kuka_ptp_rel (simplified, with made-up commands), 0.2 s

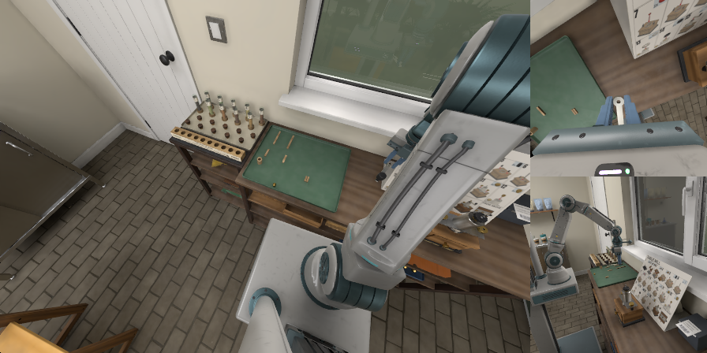R joints -7 23 -29 112 15 49 -6, 493 -129 221, 0 1 -100, -41 -91 -1, 19. Torso joints 540. Base. Camera -14 174 754, 47 18 -87, 35 -94 0

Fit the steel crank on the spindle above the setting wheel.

PTP_REL {A1 5.98, A2 -1.64, A3 2.63, A4 -0.68, A5 -2.51, A6 1.48, A7 -17.95}
GRIP(0.0)
